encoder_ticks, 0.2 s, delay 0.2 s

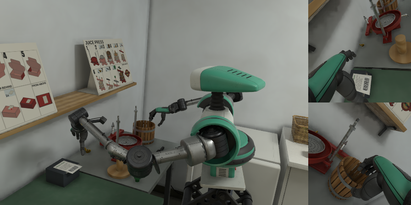R joints 76 120 -87 137 35 -28 64, 404 -436 155, 35 -5 -94, 92 -16 35, 49, tips 15 15 124, 21 79 125, 4 79 125, -12 80 122, -27 82 109. L joints 79 30 -50 65 86 -80 -38, 627 140 196, 0 -2 -100, -42 91 -2, 96, tips 15 31 112, 21 -124 112, 4 -125 113, -13 -125 109, -30 -121 89. Torso joints 255. Base. Camera 93 1195 775, 19 -94 -28, -97 -22 7
2916,3416,1064,3602,2443,1726,2773,49,15,15,124,21,79,125,4,79,125,-12,80,122,-27,82,109,2942,2392,1482,2789,3022,1134,1611,96,15,31,112,21,-124,112,4,-125,113,-13,-125,109,-30,-121,89,255,0,0,2048

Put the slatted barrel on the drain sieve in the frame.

2924,3403,1041,3590,2416,1729,2787,41,15,20,124,21,74,125,4,74,125,-12,75,122,-27,79,109,2942,2391,1482,2788,3022,1134,1612,96,15,32,112,21,-124,112,4,-125,114,-12,-125,109,-30,-120,89,255,0,0,2048
